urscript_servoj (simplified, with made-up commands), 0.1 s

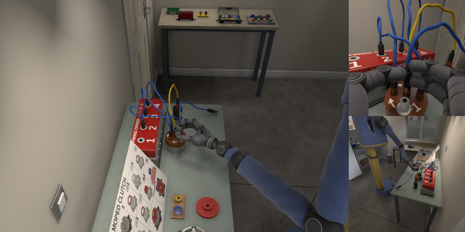R joints 44 -10 121 111 -25 -9 55, 223 -889 166, -7 -99 -7, -100 7 2, 2, tips 0 -12 156, 15 12 160, -15 14 160. Torso joints 921. Base. Camera 1104 -270 1193, -60 -44 -66, -59 81 -1
servoj([0.7736, -0.1773, 2.1185, 1.9412, -0.4424, -0.1573, 0.9624])
rq_move(251)
set_thumb([0.000, -0.012, 0.156])
set_index([0.015, 0.012, 0.160])
set_middle([-0.015, 0.014, 0.160])
set_torso([0.921])
set_base([0.000, 0.000, 0.0000])

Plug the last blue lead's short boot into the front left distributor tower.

servoj([0.7363, -0.1716, 2.1272, 1.9102, -0.5058, -0.1226, 0.9956])
rq_move(255)
set_thumb([0.000, 0.007, 0.144])
set_index([0.015, -0.007, 0.148])
set_middle([-0.015, -0.006, 0.148])
set_base([0.000, 0.000, -0.0001])
